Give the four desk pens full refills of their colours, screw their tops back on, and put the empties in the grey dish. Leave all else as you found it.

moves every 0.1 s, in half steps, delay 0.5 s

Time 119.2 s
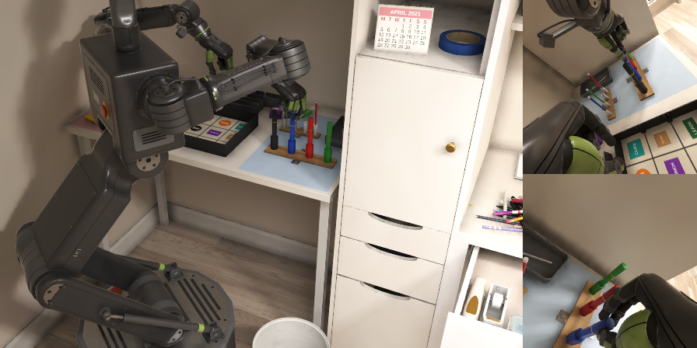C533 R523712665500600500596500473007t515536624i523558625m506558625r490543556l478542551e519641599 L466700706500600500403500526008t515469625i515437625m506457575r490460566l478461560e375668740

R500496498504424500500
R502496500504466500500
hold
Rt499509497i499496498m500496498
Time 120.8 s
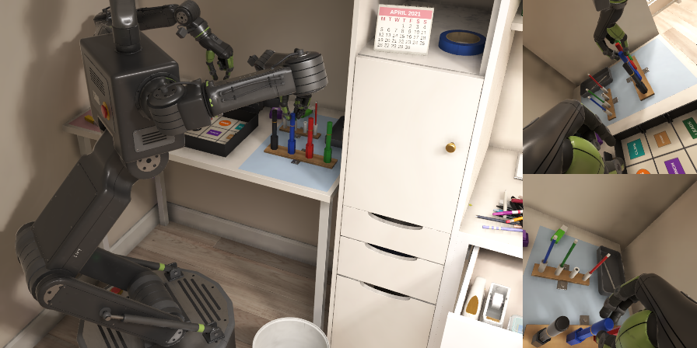C533 R523712665499600500591500542016t515532624i523562625m506563625r490543556l478542551e523639587 L466700706500600500403500526008t515469625i515437625m506457575r490460566l478461560e375668740

R498498496500620500500t500499500l500500502e470544560
R498498496500620500500r500500502e471540551
R499500494498620500500r500500502l501500501e467518544
R500498496500620498500r500500502e470504538
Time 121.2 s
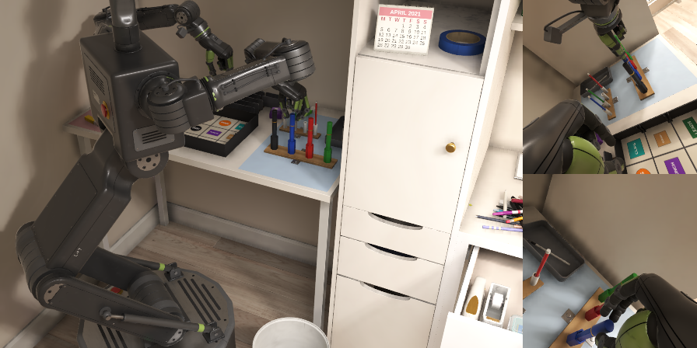C533 R523712665500600500589500455020t515530624i523564625m506564625r490541561l478540556e516644607 L466700706500600500403500526008t515469625i515437625m506457575r490460566l478461560e375668740

R500496498500620498500r500500502e479508525
R500496498502620500500
R500498498502620500500e527538471
R502498496500620500500
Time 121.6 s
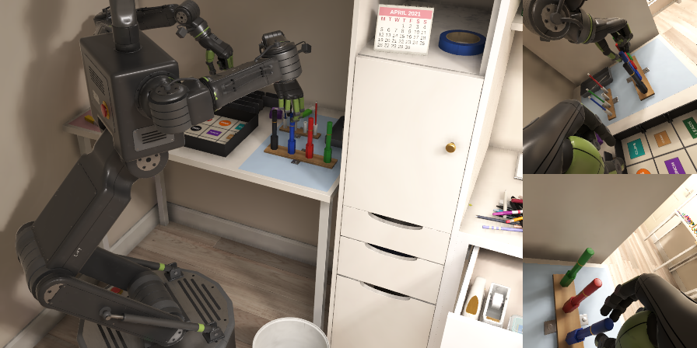C533 R523713664499600500520500402022t515529624i523565625m506565625r490541563l478539559e509650618 L466700706500600500403500526008t515469625i515437625m506457575r490460566l478461560e375668740

R501498494500622500500
R500496496500598500500
R498496496502552502500
hold
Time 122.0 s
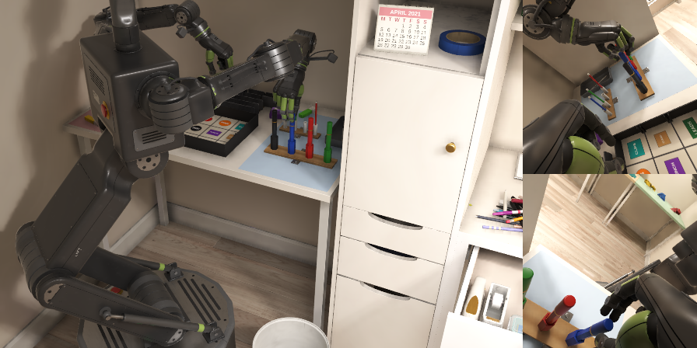C533 R523712665500600500436500423022t515529624i523565625m506565625r490541566l479539560e510654618 L466700707500600500403500526008t515469625i515437625m506457575r490460566l478461560e375668740

hold
hold
hold
R502498496500498500500t500503500i500496500m500496500
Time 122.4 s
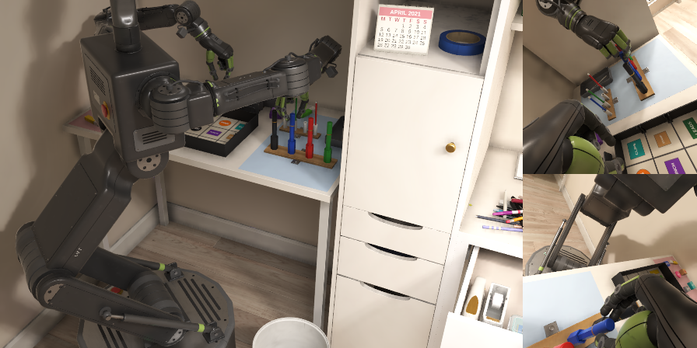C533 R523713664500600499401500489022t515529624i523565625m506565625r490541566l479539560e519656604 L466700706500600500403500526008t515469625i515437625m506457575r490460566l478461560e375668740

R502498496500496500500
R500498498500496500500i500496500m500496500
R500498498500494500500t500503500i500496500m500496500
R500498498500492500500i500496500m500496500
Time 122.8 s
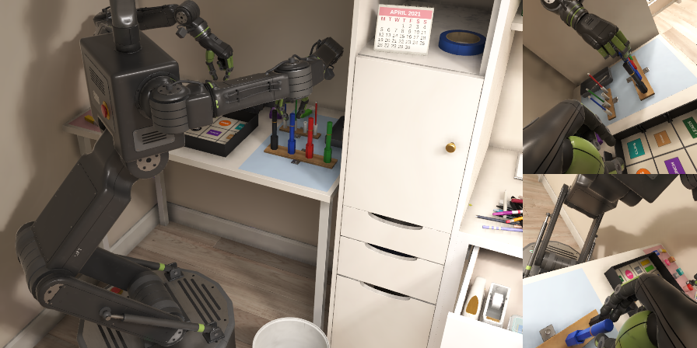C533 R523712664500600500400500491022t515529624i523565625m506565625r490541566l479539560e519656603 L466700707500600500403500526008t515469625i515437625m506457575r490460566l478461560e375668740

R500498496500484500500t500503500
R500498496502446498500t500501500
R498498496502404498500t500505499i500498499m500498499l500500499
R498498498500384498500t501511497i499494498m500495498r500500497l500500497e445486581
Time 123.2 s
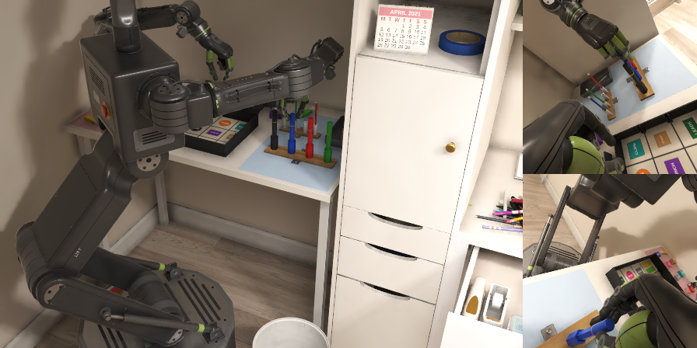C533 R523712664499600500401499489014t515532624i523561625m506561625r490541566l479539560e519656604 L466700706500600500403500526008t515469625i515437625m506457575r490460566l478461560e375668740

R498498498498380500500t502517494i499492497m500493496e450470560
R500498496498378500500r500500497l501500497
R499498492500378500500t501516494i498492497m499492497r500500497l501501498e502480498
R499498492500380500500l501501498e521496472
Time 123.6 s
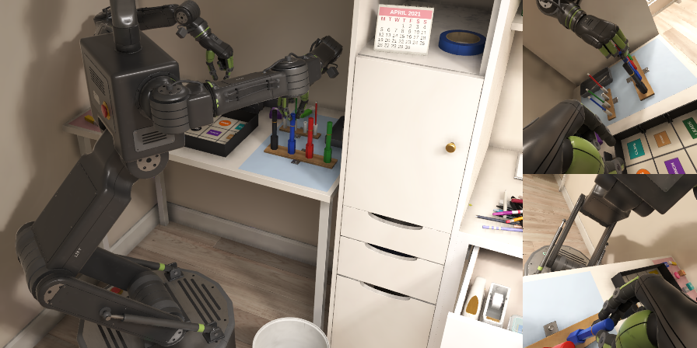C533 R523712664500600501408500461010t515533624i524558625m506558625r490541566l479539560e513656613 L466700706500600500403500526008t515469625i515437625m506457575r490460566l478461560e375668740

R499498494500380500500r500500497l500500498e530502460
R500498496500380500500t501517494m500495498l500500498
R500498498500380500500i499493498r500501497l500500498
R500498496500380500500
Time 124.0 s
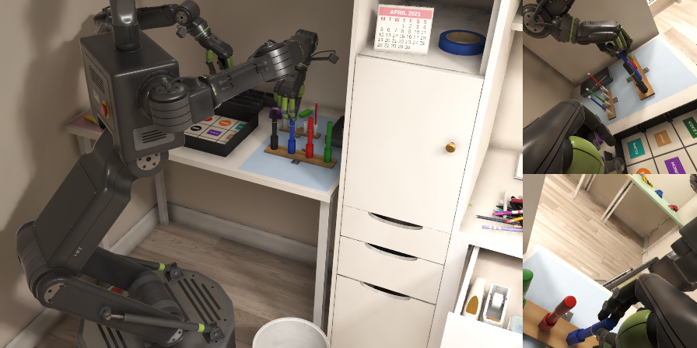C533 R523713665500600499473499404007t516535624i524556625m506557624r490540562l479539556e508650620 L466700707500600500403500526008t515469625i515437625m506457575r490460566l478461560e375668740

R500498496500380502500m500494497r500501498l500501498
R500498496500378502500e529460420
R500498496502378502500
R500498496502380502500r500501499l500501499
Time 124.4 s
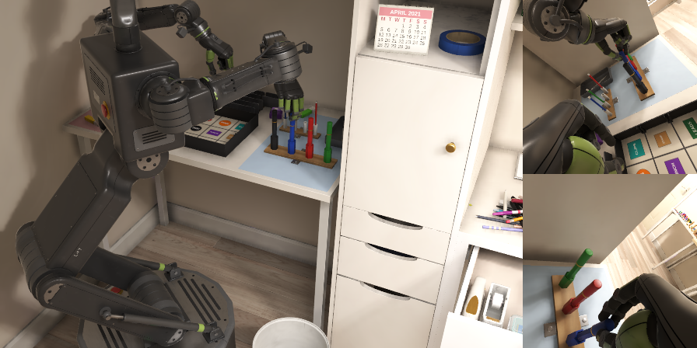C533 R523712665500600500558500419006t515535624i523556625m505556624r490540559l479540554e514646611 L466700706500600500403500526008t515469625i515437625m506457575r490460566l478461560e375668740

R500498496500382502500
R500498496500388502500
R500498496502394502500
R500498498504424502500
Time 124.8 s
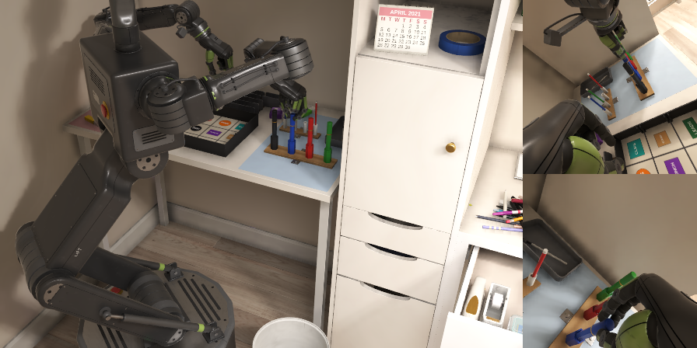C533 R523712665501600499600499495006t515535624i524556625m506556624r490541557l478541551e520639594 L466700706500600500403500526008t515469625i515437625m506457575r490460566l478461560e375668740

R500498498504466502500
hold
Rt500511497i499495498m500496498r499501500
hold
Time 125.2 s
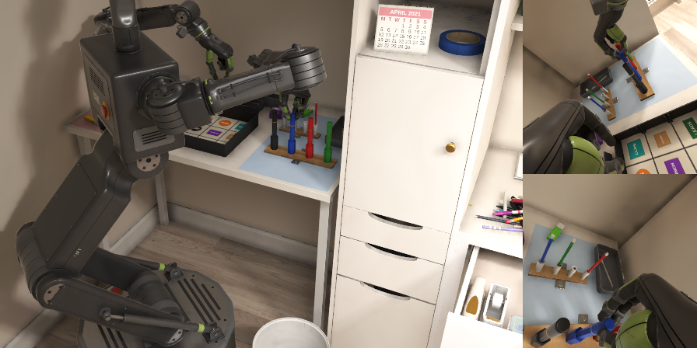C533 R523712664501600499569501572006t515535624i524556625m506556625r490542556l478542551e525639574 L466700706500600500403500526008t515469625i515437625m506457575r490460566l478461560e375668740

hold
hold
hold
hold
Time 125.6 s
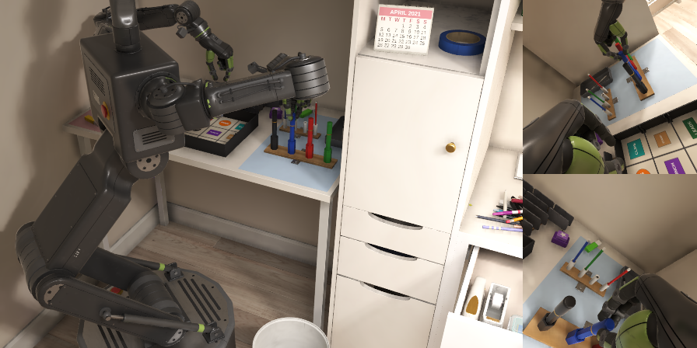C533 R523712664501600500549500587006t515535624i524556625m506556625r490542556l478542551e525640571 L466700706500600500403500526008t515469625i515437625m506457575r490460566l478461560e375668740

R498498498500508500500t500508498i499496499m500497499
R498498500500522500500t500502500i500499500m500499500
R498500500498556500500t500499500i500501500m500501500
R500500498498590500500t501497500i500504500m500503500
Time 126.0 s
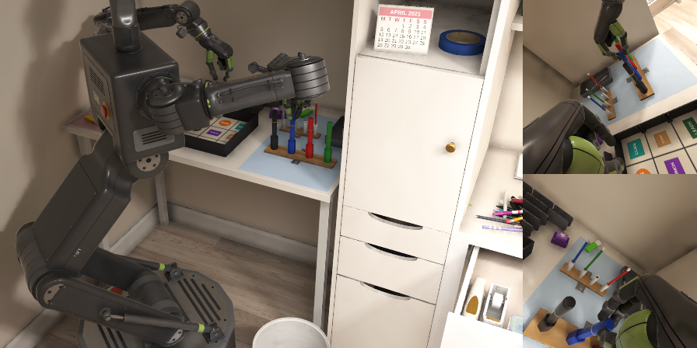C533 R523712664500600500550500587007t515535624i524556625m506557625r490543556l478542551e525640571 L466700706500600500403500526008t515469625i515437625m506457575r490460566l478461560e375668740

R498500498500610500500t501495500i500507500m500506500
R500498500500618498500t501494500i500508500m500506500r500500503l500499501
R500496498500620498500t500497500i500505500r500499504l501498505
R498496498500622498500r501496505l501498504
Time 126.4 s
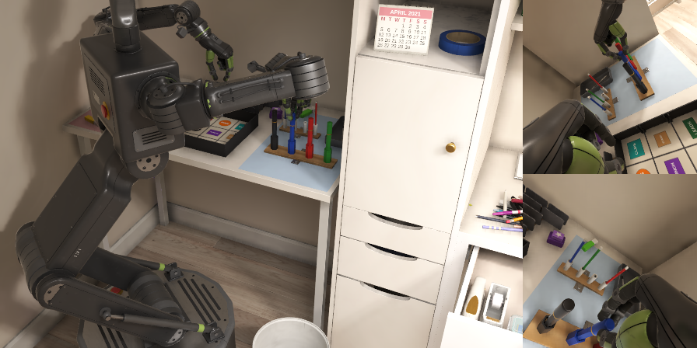C533 R523712665500600500560500580008t514534624i524557625m506558625r490543556l478542551e525640575 L466700706500600500403500526008t515469625i515437625m506457575r490460566l478461560e375668740

R498498496498622498500r500498505l501499506
R498500496498622500500r500501504e457510585
R498498498500620500500r500501503l500500504e463526568
R500494498500620498500m501500500r500500502l500500502
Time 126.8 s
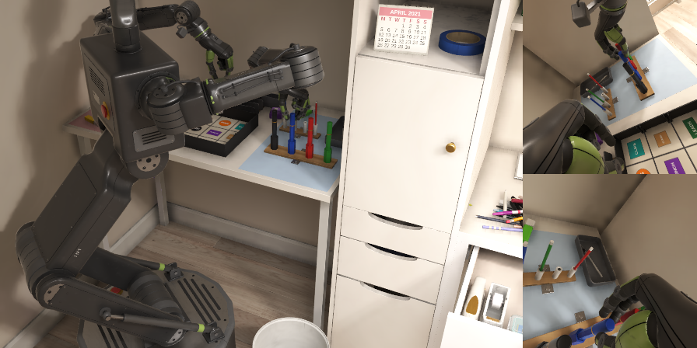C533 R523712665500600500599500511021t515529624i524564625m506564625r490543558l478541551e521641595 L466700706500600500403500526008t515469625i515437625m506457575r490460566l478461560e375668740

R499500494498620500500e469536548
R500498496500620500500r500499501e467510544
R500498498502620500500e474506535
R500496498502620498500
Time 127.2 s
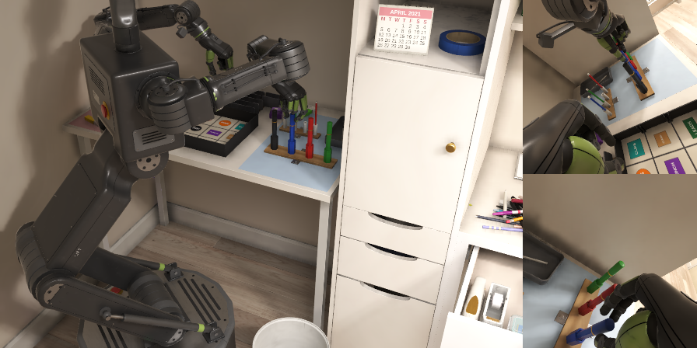C533 R523712665500600500570500429022t515528624i524565625m506565625r490541564l479539558e513646612 L466700706500600500403500526008t515469625i515437625m506457575r490460566l478461560e375668740

R500498498502620500500
R500500496500620500500e532534460
R502498496500620500500
R502498496500618500500
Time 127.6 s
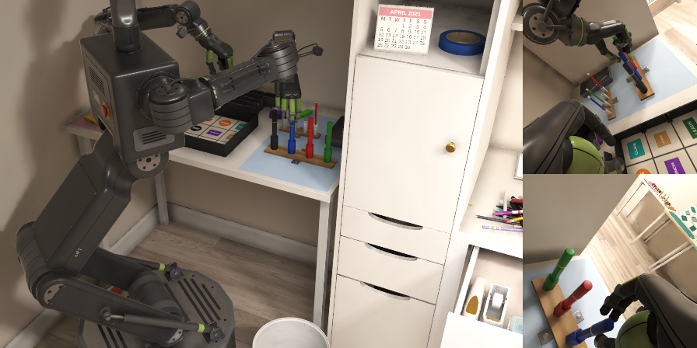C533 R523713665500600499489499401022t515528624i524566625m507565625r490540566l478539560e507650620 L466700706500600500403500526008t515469625i515437625m506457575r490460566l478461560e375668740

R498496496500582502500
R496496496502534502500
R496498498502506500500
hold
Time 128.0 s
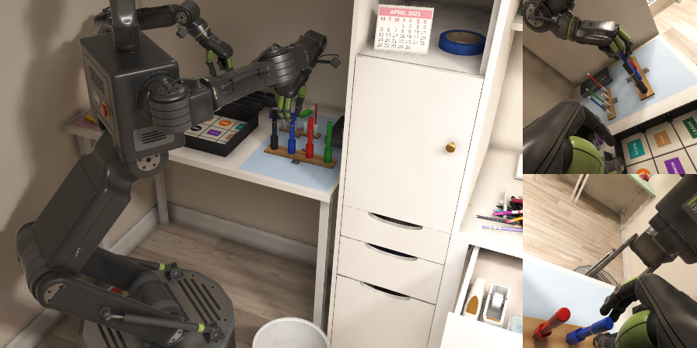C533 R523713665500600499415500447022t515528624i524566625m507565625r490540566l478539560e513656613 L466700706500600500403500526008t515469625i515437625m506457575r490460566l478461560e375668740

R500498498t500504500i500497500m500497500
R502498496500498500500t500505500i500495500m500495500
R502498496500496500500t500505500i500495500
R500498498502494500500t500504500i500495500m500495500
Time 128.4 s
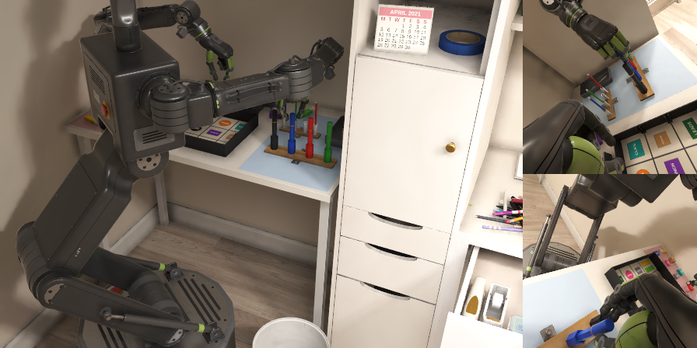C533 R523712664499600500400499492022t515528624i524566625m507565625r490540566l478539560e519656603 L466700706500600500403500526008t515469625i515437625m506457575r490460566l478461560e374668740

Rt500502500i499499500m500499500
R498498498500494500500t500507498i499497499m499497499r500500499l501500499
R500498496500488500500t501510497i499496499m499496498r500500497l501500497
R500498496500454498500t501510497i499496499
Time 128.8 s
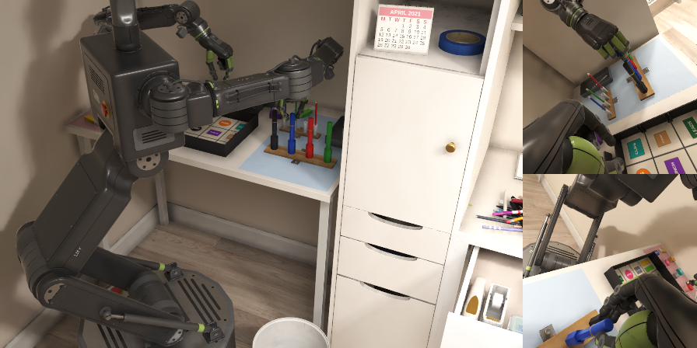C533 R523712664499600499400499491014t515532624i524562625m507561625r490540566l478539560e519656604 L466700706500600500403500526008t515469625i515437625m506457575r490460566l478461560e375668740

R498498496500410498500t501510497i499495498m500495498r500500497l501500497
R496498498500386500500t501512496i499494498m500494498r500500497e441488585
R496498498500382500500t501514495i499493497m500494497r500500497l500500498e449468566
R498498496500382500500t501516494m500494497r500500497l500500498
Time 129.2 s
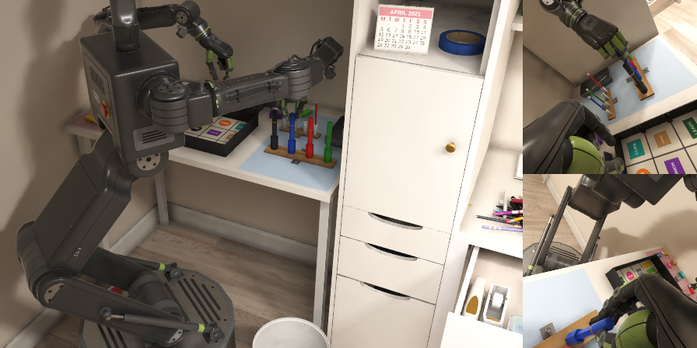C533 R523712665499600500401499486009t515535624i523559625m506559625r490540565l479539559e518656606 L466700706500600500403500526008t515469625i515437625m506457575r490460566l478461560e375668740

R499498494500380500500t501515494r500501497l500500498e494480505
R499498494500378500500t501516494i499492497m500493497l500501498e516496482
R500498496500378500500i498491497r500501498l500501498e527500467
R500498498500380498500e528490461
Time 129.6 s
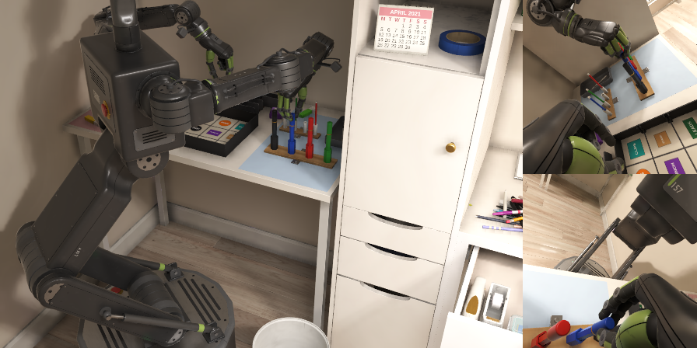C533 R523713665500600500429500429007t515536624i523558625m506557625r490540561l479539555e508653620 L466700707500600500403500526008t515469625i515437625m506457575r490460566l478461560e375668740

R500496498500380498500
R500498498500380500500r499501499l500501499
R500498498500380500500
R500498498500380500500
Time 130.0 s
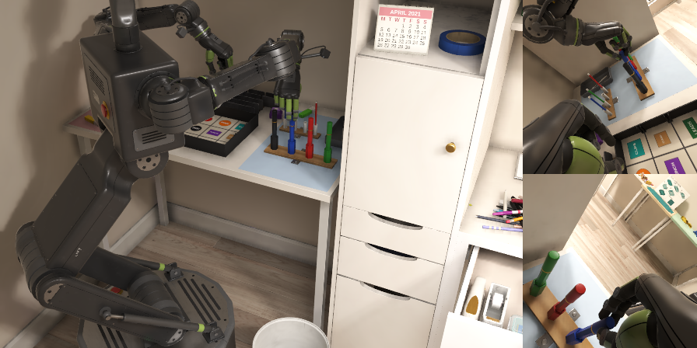C533 R523713664499600500511500401006t515537624i524558625m506558625r490541558l479540553e511650617 L466700706500600500403500526008t515469625i515437625m506457575r490460566l478461560e375668740

R500498498500380502500r500502499
R498498498500380502500
R498498496502380500500
R498498496502386500500
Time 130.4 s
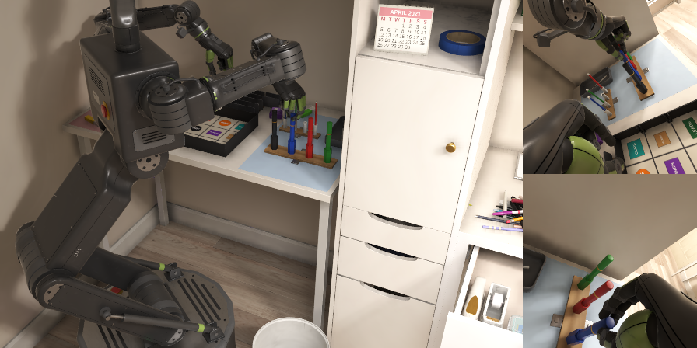C533 R523712665500600500584500446007t515536624i523558625m506558625r490541557l478541551e517643605 L466700706500600500403500526008t515469625i515437625m506457575r490460566l478461560e375668740

R498498498500394502500e513500416
R500498500500414502500
R500496500502452500500
hold
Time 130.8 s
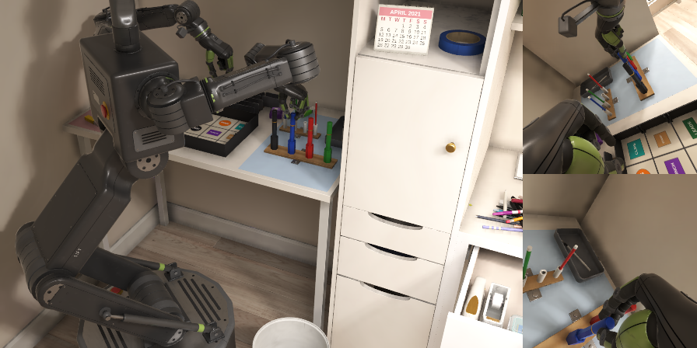C533 R523712665500600500595500532007t515536624i523558625m506558625r490543556l478542551e523640584 L466700706500600500403500526008t515469625i515437625m506457575r490460566l478461560e375668740

hold
R500498500500510502500t501514495i499493498m499494497
R500498500500522502500t500506498i500497499m500497499
R500500498500556500500t500499500i500501500m500501500
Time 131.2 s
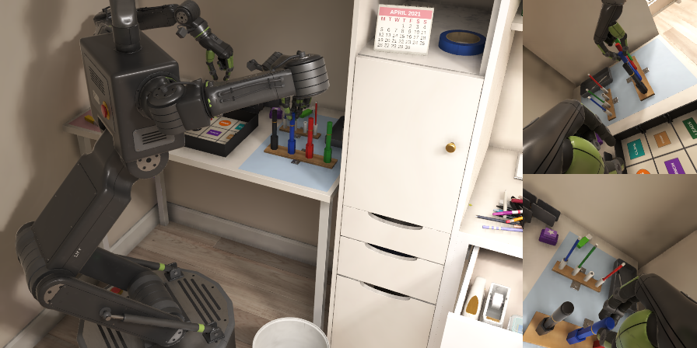C533 R523712665500600500552500586007t515536624i523558625m506558625r490543556l478542551e525640572 L466700706500600500403500526008t515469625i515437625m506457575r490460566l478461560e375668740

R500500496500590500500t501497500i500503500m500503500
R500498498500610500500t501496500i500505500m500505500e482492593
R500498500498620498500t501496500
R500498498498622498500
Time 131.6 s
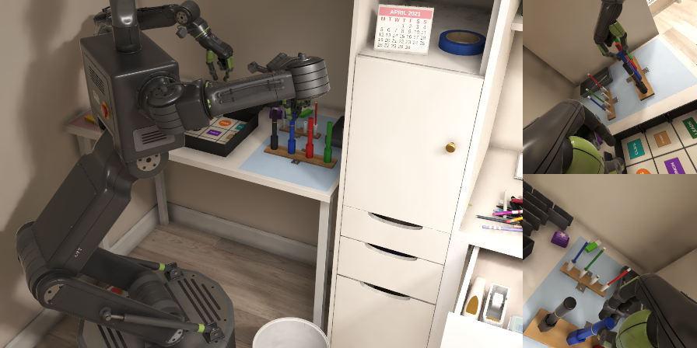C533 R523712665500600500553500585007t515536624i523558625m506558625r490543556l478542551e525640573 L466700706500600500403500526008t515469625i515437625m506457575r490460566l478461560e375668740

R498498496498622498500t500499500m500502500
R498500496498622498500t500499500i500501500r500499502l501498503
R498500496498622500500r500498506l501498505e461522583
R498498496500622500500t500499500i500502500m500501500r500499504l501498505
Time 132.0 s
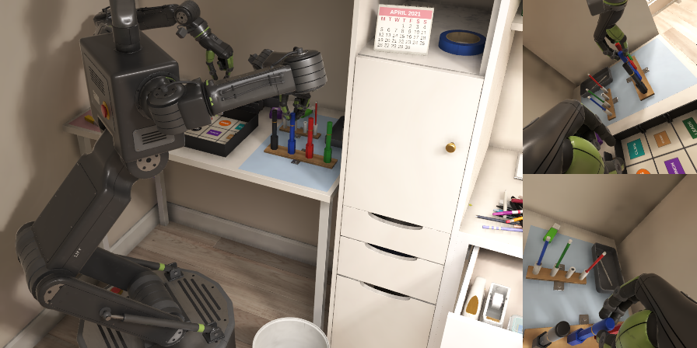C533 R523712665499600501594501534015t515532624i524562625m506562625r490543556l478542551e522640590 L466700706500600500403500526008t515469625i515437625m506457575r490460566l478461560e375669740

R498496496500620498500r500499506l500500502e472548553
R498500496498620500500r500499505l500500502e469540550
R500500496500620500500r500498503e467512546
R500496498500620498500r500500502l500500502e470502534
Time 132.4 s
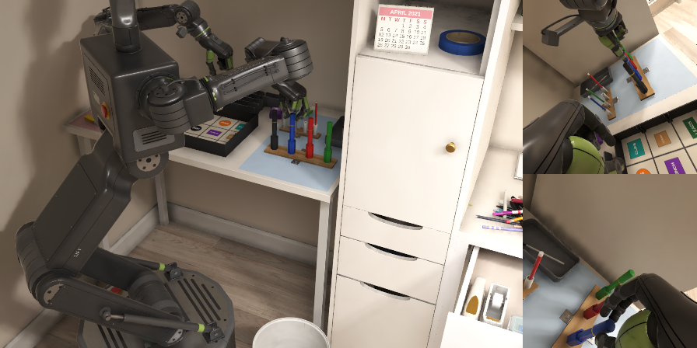C533 R523713665500600500585500447019t515530624i524564625m506564625r490542557l479540553e515644609 L466700706500600500403500526008t515469625i515437625m506457575r490460566l478461560e375668740

R500496498502620498500r500500501l500500502
R500496498502620500500
R502498496502620502500e534530464
R502498496500620500500
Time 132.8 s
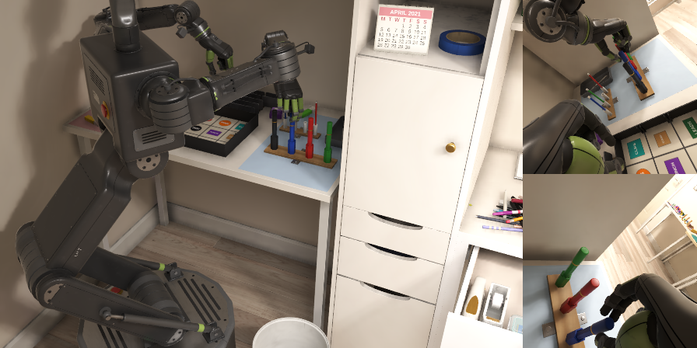C533 R523713665499600499511499401021t515529624i524565625m506565625r490540565l479539557e509650619 L466700706500600500403500526008t515469625i515437625m506457575r490460566l478461560e375668740

R500498496500616500500
R498496496500580500500
R498496496502534502500
R496496498502506500500
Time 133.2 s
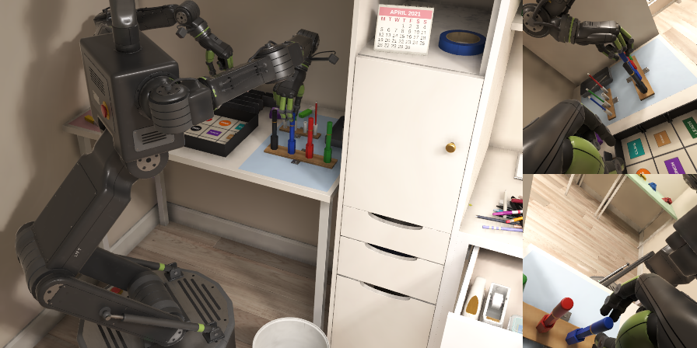C533 R523712665500600500429500430021t515529624i524565625m506565625r490540566l478539559e510655617 L466700706500600500403500526008t515469625i515437625m506457575r490460566l478461560e375669740

R498498498
Rt500502500i500498500m500497500
R502500496500498500500t500503500i500497500m500496500
R501500494500496500500i500496500m500496500
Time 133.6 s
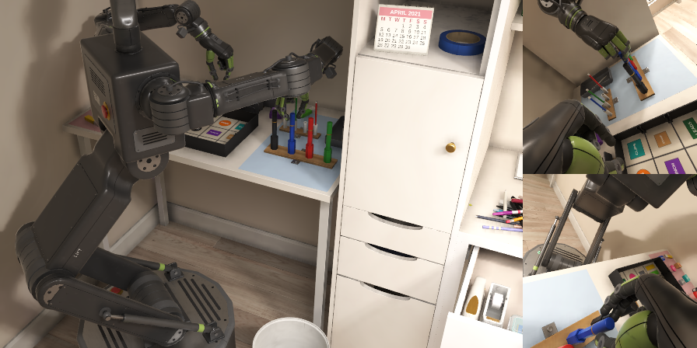C533 R523712664500600499400500491021t515529624i524565625m506565625r490540566l478539559e519655604 L466700706500600500403500526008t515469625i515437625m506457575r490460566l478461560e375669740

R500498496500494500500t500503500i500496500m500496500
Ri500496500m500496500
R498498498500494500500t500502500i500496500
R500498498502488500500t500501500i500501500m500499500
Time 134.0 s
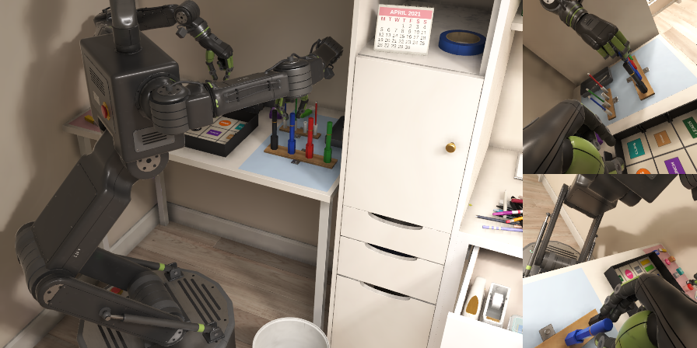C533 R523712665500600500400500491019t515530624i524564625m506563625r490540566l478539559e519655604 L466700707500600500403500526008t515469625i515437625m506457575r490460566l478461560e375669740

R500500498502454500500t500507498i499499499m500497498r500500498l501500499
R500500496500410500500r500500497l501500497
R496498498500386498500t500507497i499497499r500500497e443488585
R496498498500384498500t500508497i500497499m500496498r500500497l501500497e452472560
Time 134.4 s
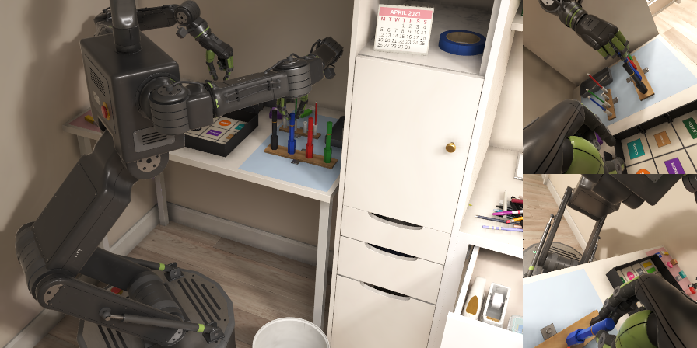C533 R523712665500600499401500488011t515533624i524559625m506559625r490540566l478539559e518655605 L466700706500600500403500526008t515469625i515437625m506457575r490460566l478461560e375669740

R500498496500382500500t500511497i500496499m499495498r500500497
R499498494498380500500t500512496i499495498m499494497r500500497l500501498e491478507
R499498494498378500500t500513495i499494498m499493497r500500497l500500498e514496480
R499498494500378500500t501514495m500494498l500500498e528500467
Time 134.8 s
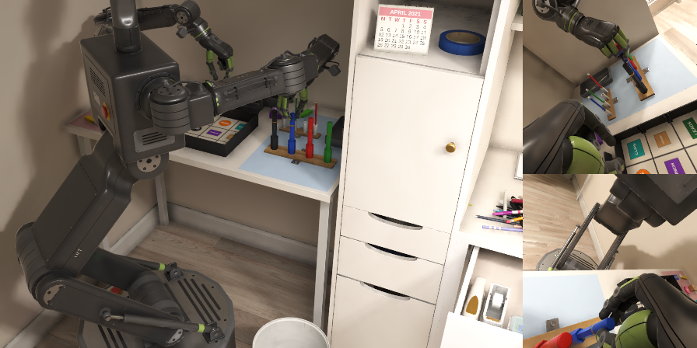C533 R523713665500600500416500446009t516535624i523559624m506558624r490540564l479539557e510655617 L466700706500600500403500526008t515469625i515437625m506457575r490460566l478461560e375669740

R500496496500380500500t501515495r500501498l500501498
R500496498500380500500r500501498e521452457
R500498496500380500500i499494498m500494497l500501499
R500498496500380500500m500493497r499501499l500501499
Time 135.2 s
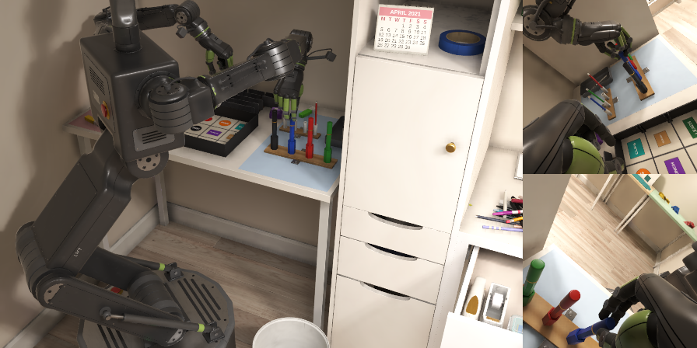C533 R523713665500600500488500401007t516535623i523558624m506557624r490540560l479540554e509650619 L466700706500600500403500526008t515469625i515437625m506457575r490460566l478461560e375668740

R502498496500380500500e536478422
R500496498502378502500
R498496498502380502500t500514495i498493498r500502499
R498496498500380500500
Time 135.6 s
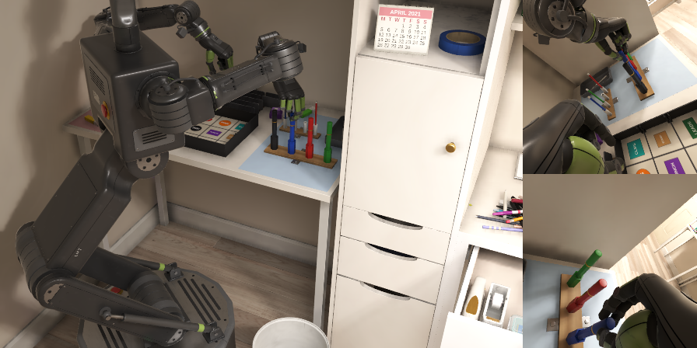C533 R523712665500600500570500429007t516536623i524558624m506557624r490541557l479541552e514643609 L466700706500600500403500526008t515469625i515437625m506457575r490460566l478461560e375668740

R498494498500386500500
R500494498502394502500
R500486498502404502500
R502464498502418502500
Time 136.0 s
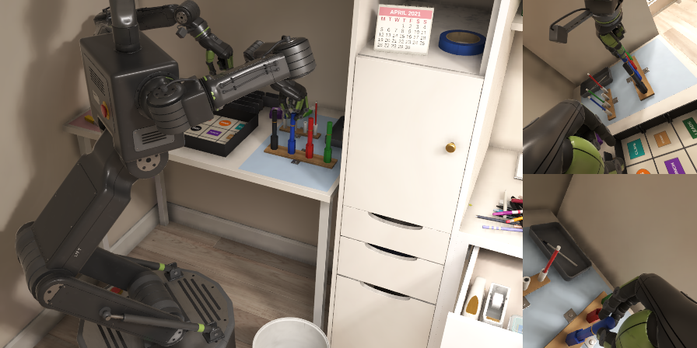C533 R523712665500600500599500511006t516536623i524558624m506557625r490541557l478542551e522638590 L466700706500600500403500526008t515469625i515437625m506457575r490460566l478461560e375668740

R502452498502440502500e494478468
R502466500502470500500
R500488498500490500500t501512496m500493497
Rt501508498i499495498m500495498
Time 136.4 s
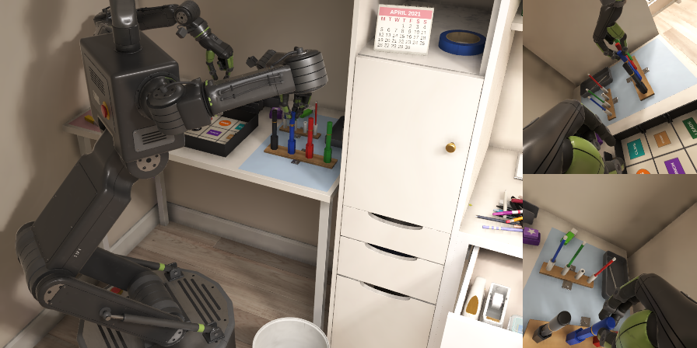C533 R523711665500600499559500580006t515536623i523558625m506557625r490543556l478542551e525639572 L466700706500600500403500526008t515469625i515437625m506457575r490460566l478461560e375668740

hold
R502492498 L505498493498500500500
R500474496t501510497i500496499 L517498486492498503500
R502460482 L536500476483496506500
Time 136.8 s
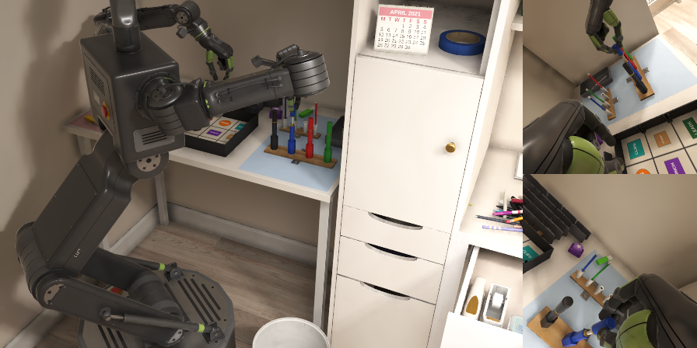C533 R523705665501600500527500596006t515536623i523558625m506557625r490543556l478542551e524636568 L466700706500600500403500526008t515469625i515437625m506457575r490460566l478461560e375668740

R510466449 L560502461469494508500
R517478418 L577504449459492509500
R519490403 L586506442455492511500
R517496401t502510497e481510405 L588506440453490509500
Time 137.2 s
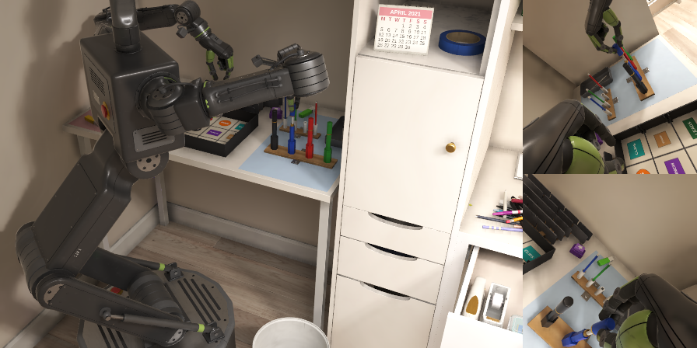C533 R523704665500600500527500596007t515535624i523557624m506557625r490543556l478542551e524635567 L467700706500600498403500526008t515469625i515437625m506457575r490460566l478461560e377670741

R516500406e476514410 L588506442453490507500
R513498420t502511496i498495498e475516422 L586508444453490507500
R510498443 L586510442451490508500
R506498465t501509497 L586510442452490505500
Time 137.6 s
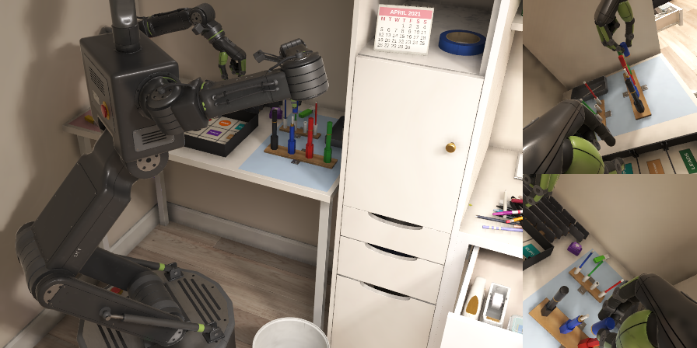C533 R526698653500600500527500596007t515535624i524557625m506558625r490543556l478542551e522635551 L481701697494596474402500521008t515469625i515437625m506457575r490460566l478461560e396679740

R502500484i499495498 L586512442454490503500e565542455
L581516447458490503500
L564526457462490502500
L545534469468492502500
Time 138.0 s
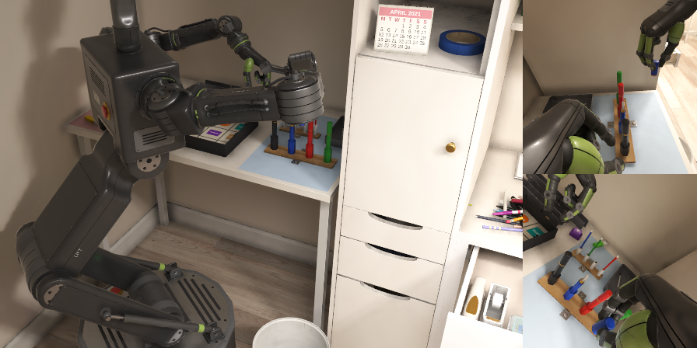C533 R529698634500600500527500596007t516536623i523558625m506558625r490543556l478542551e517639535 L500703683491580441401499514008t515469625i515437625m506457575r490460566l478461560e413689734

L520540484
L506542495496498498500
L498538500
L498530500
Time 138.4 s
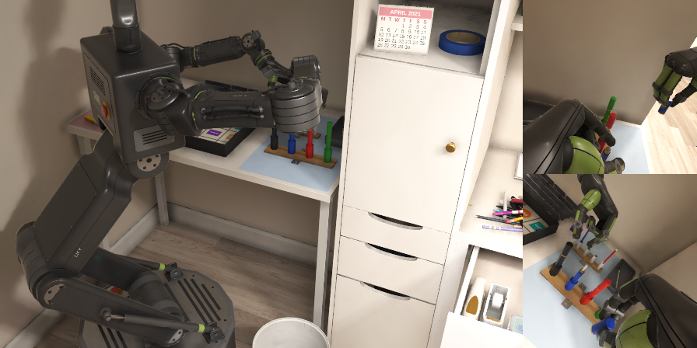C533 R530698631500600500527500596007t516536623i523558625m506558625r490543556l478542551e516639533 L518706670493556418400499508008t515469625i515437625m506457575r490460566l478461560e426699724

L498516500
hold
hold
hold
